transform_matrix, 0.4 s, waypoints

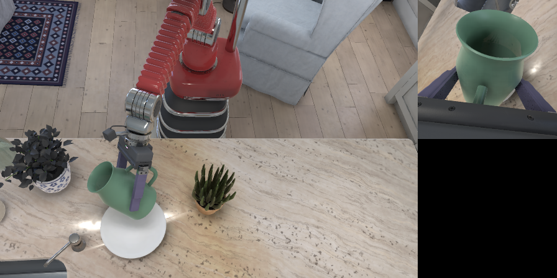R 768 -280 1066, 58 -18 -79, -77 -42 -47, 109. Camera 1164 -205 2032, -51 16 -85, 8 99 13
matrix: 0.244 -0.774 0.584 0.768 -0.889 -0.420 -0.185 -0.280 0.388 -0.474 -0.791 1.066; gripper: 0.109

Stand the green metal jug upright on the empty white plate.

matrix: 0.400 -0.666 0.630 0.805 -0.611 -0.706 -0.358 -0.270 0.683 -0.242 -0.689 1.056; gripper: 0.100
